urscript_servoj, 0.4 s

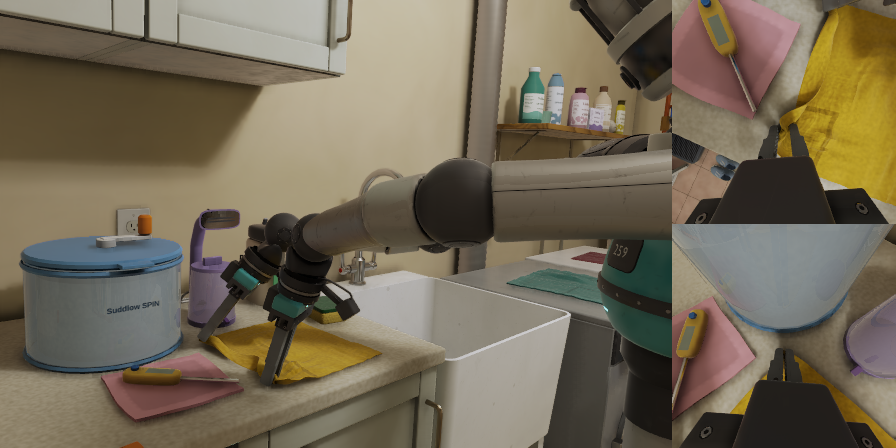R joints 63 26 -52 46 53 -54 14, 668 -234 26, 58 9 -81, 0 -99 -11, 3. L joints 86 -7 -110 51 -93 60 -133, 528 -110 15, 28 -10 -96, -27 -96 3, 16. Torso joints 296. Camera 402 639 352, 5 -99 -13, -100 -6 4
servoj([1.0952, 0.4506, -0.9012, 0.7976, 0.9312, -0.9449, 0.2450]) # right
rq_move(247) # right
servoj([1.5013, -0.1263, -1.9127, 0.8918, -1.6198, 1.0395, -2.3181]) # left
rq_move(203) # left
set_torso([0.296])

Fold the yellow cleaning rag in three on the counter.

servoj([1.0967, 0.4481, -0.9004, 0.7907, 0.9336, -0.9432, 0.2400]) # right
rq_move(238) # right
servoj([1.4875, -0.1570, -1.9106, 0.8516, -1.6137, 1.0467, -2.3262]) # left
rq_move(232) # left
